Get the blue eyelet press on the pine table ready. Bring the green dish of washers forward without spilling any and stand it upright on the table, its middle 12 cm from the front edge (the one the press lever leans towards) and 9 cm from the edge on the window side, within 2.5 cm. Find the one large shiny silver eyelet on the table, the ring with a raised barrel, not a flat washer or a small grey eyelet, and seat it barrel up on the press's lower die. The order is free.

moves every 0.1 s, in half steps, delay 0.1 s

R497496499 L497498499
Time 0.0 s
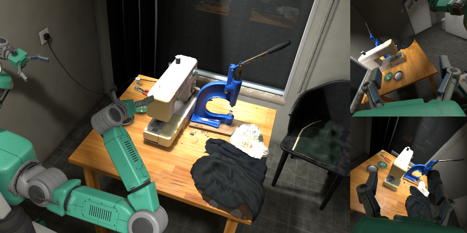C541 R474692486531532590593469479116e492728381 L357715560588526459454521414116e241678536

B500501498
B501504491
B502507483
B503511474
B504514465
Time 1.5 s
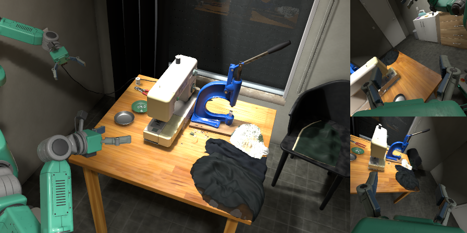C541 R461692435573532561569469434116e423727336 L398715558554527420416521450116e286678598

R496496500 B511533417
B511533418
B511532420
B511530424
B510529427
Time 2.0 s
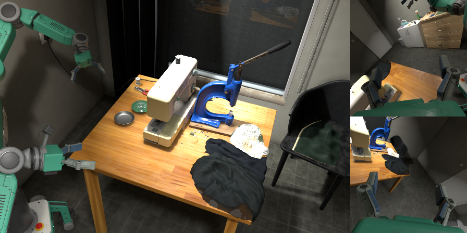C541 R441692412588532536546469417116e376728329 L419715548528526408405521477116e324677619

B509527432
B508525438
L496496500 B507522444
B506520451
B505517458
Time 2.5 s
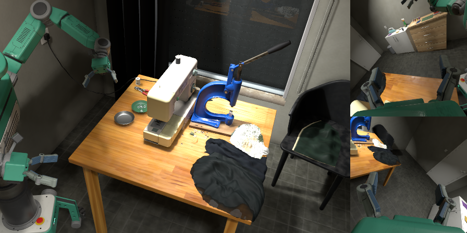C541 R423692399593532516526469408116e341728333 L432715537506526404402521499116e355677627

B504514466
B503510475
B502506484
B501503493
hold
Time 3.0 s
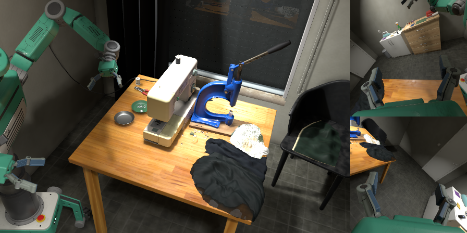C541 R416692395594532508518469407116e328728336 L436715533498526404402521507116e367677628

hold
hold
hold
hold
B500501499
B500505497
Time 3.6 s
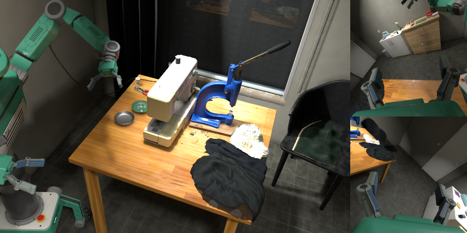C541 R416692395594532508518469407116e328728336 L436715532499527404402521507116e367677628

B501513495
B501521491
B502529488
B503536485
B503542481
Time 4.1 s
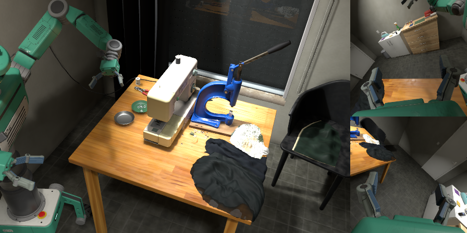C541 R413692401595532505515470406116e323726349 L437715538496527404403521510116e372678640

B503547478
B504553477
B505558475
B505562472
B505566470
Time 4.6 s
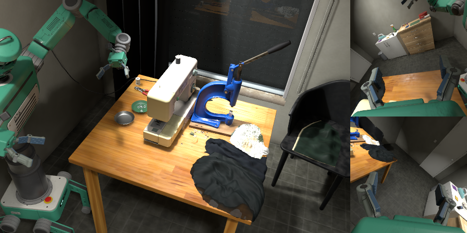C541 R407692422595532497507469405116e312726378 L442715556487527404404521519116e387678663

B506569470
B506571469
B506572468
B506572468
B506571468
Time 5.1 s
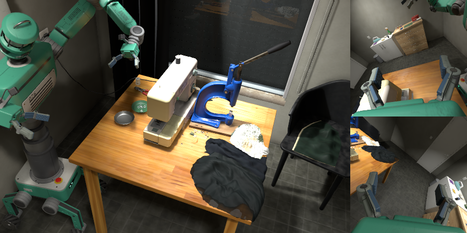C541 R400692450594532486496469405116e301727418 L452715579476526407407521530116e410678692

B506569469
B505567470
B505565472
B505561473
B505557475
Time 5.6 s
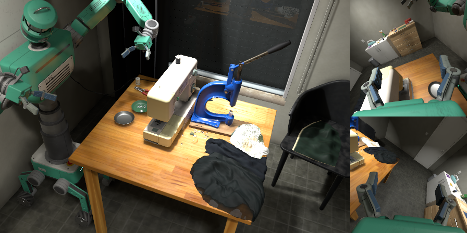C541 R398692478592532475485469406116e295728456 L463715600466526410411521540116e434677715

B504551477
B503545480
B503539483
B502533486
B502525489
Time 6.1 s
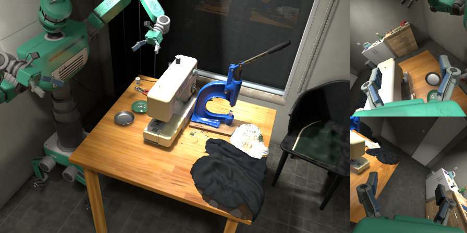C541 R398691497589532468478469408116e293728481 L473715614459526413414521547116e451677730

B501518492
B501510495
hold
hold
hold
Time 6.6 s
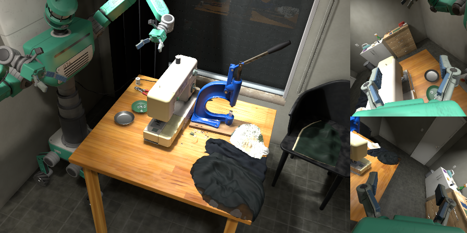C541 R398692502589532466476469408116e293728486 L476715617457526414415521549116e455677732

L496502498502500499500
L492520495508500497500
L485546488519498493500
L477572479529496486500e497478459
L470596476538496481500e496474446
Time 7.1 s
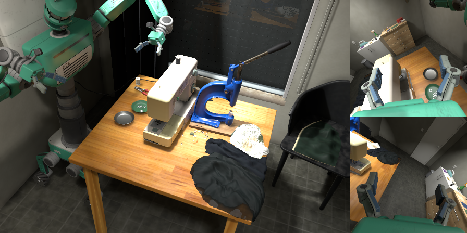C541 R398692501589532466476469408116e293728486 L473722614459536416415519550116e455674728

L471616481543496475500e492466429
L473628491547496465500e485458417
L474630505548498460500e478458407
L478626517545500455500e471460400
L484616527539502454500e464462395
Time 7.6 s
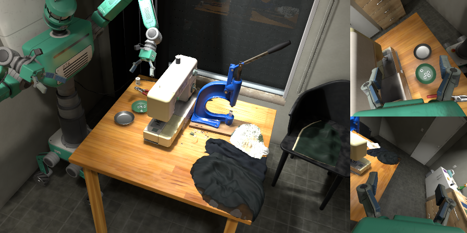C541 R398692501589532466476469408116e293728486 L466756611478576439420522556116e450664706

L489600531534506452500e457468392
L491582534526510452500e454474394
L489566535520514457500e451480398
L486552533517516463500e451488405
L485540529512516471500e454494418
